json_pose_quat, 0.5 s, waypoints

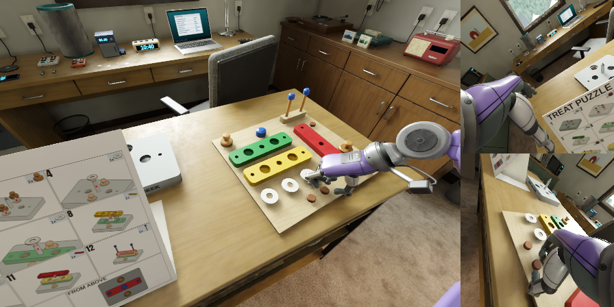R 316 -390 13, 0 0 -100, 75 66 0, 21, tips 16 22 106, 17 72 107, 6 43 74, -10 40 66. L 453 398 348, 0 0 -100, -100 0 0, 96, tips 15 12 123, 21 -106 124, 4 -106 125, -13 -107 122. Base. Head -27 45. Camera 178 -37 441, 62 -32 -71, -46 -89 0
{"right": {"position": [0.316, -0.390, 0.013], "rotation": [0.001, 0.413, 0.911, -0.001], "gripper": 0.021, "thumb": [0.016, 0.022, 0.106], "index": [0.017, 0.072, 0.107], "middle": [0.006, 0.043, 0.074], "ring": [-0.010, 0.040, 0.066]}, "left": {"position": [0.453, 0.398, 0.348], "rotation": [0.001, 0.707, -0.707, 0.000], "gripper": 0.096, "thumb": [0.015, 0.012, 0.123], "index": [0.021, -0.106, 0.124], "middle": [0.004, -0.106, 0.125], "ring": [-0.013, -0.107, 0.122]}, "base": [0.000, 0.000, 0.000], "head": [-0.477, 0.793]}

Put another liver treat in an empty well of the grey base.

{"right": {"position": [0.316, -0.390, 0.008], "gripper": 0.016, "thumb": [0.017, 0.027, 0.106], "index": [0.018, 0.067, 0.107]}}
